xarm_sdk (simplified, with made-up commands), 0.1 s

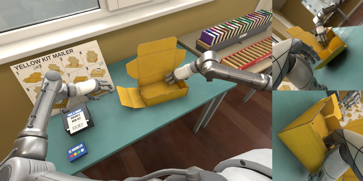R 642 -96 23, 50 0 -87, 4 100 2, 54, tips 13 16 134, 25 85 136, 6 87 136, -12 86 131. L 634 325 96, 21 -44 -87, 1 89 -45, 66, tips 12 -10 134, 25 -92 136, 6 -92 136, -12 -92 131. Base. Camera 120 288 649, 64 -17 -75, -33 -94 -7
right.set_servo_cartesian([642.2, -96.0, 22.6, 179.0, 30.1, 177.5])
right.set_gripper_position(442)
right.move_thumb(12.9, 15.6, 133.7)
right.move_index(24.8, 84.9, 135.7)
right.move_middle(6.4, 86.5, 135.6)
right.move_ring(-11.5, 86.4, 130.9)
left.set_servo_cartesian([633.8, 325.3, 95.8, -152.8, 11.2, -174.8])
left.set_gripper_position(539)
left.move_thumb(11.9, -9.8, 134.2)
left.move_index(25.0, -91.5, 135.7)
left.move_middle(6.5, -91.9, 135.7)
left.move_ring(-11.6, -92.0, 131.5)
base.move(0.0, 0.0, 0.0)

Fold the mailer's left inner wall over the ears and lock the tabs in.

right.set_servo_cartesian([642.3, -96.4, 15.7, 180.0, 30.0, 178.0])
right.set_gripper_position(470)
right.move_thumb(12.7, 15.6, 134.5)
right.move_index(27.6, 91.2, 136.4)
right.move_ring(-11.5, 86.1, 130.8)
left.set_servo_cartesian([635.2, 326.9, 89.4, -152.4, 11.2, -174.5])
left.move_thumb(12.1, -10.2, 134.1)
left.move_index(25.0, -91.7, 135.7)
left.move_middle(6.4, -91.2, 135.6)
left.move_ring(-11.6, -92.2, 131.5)
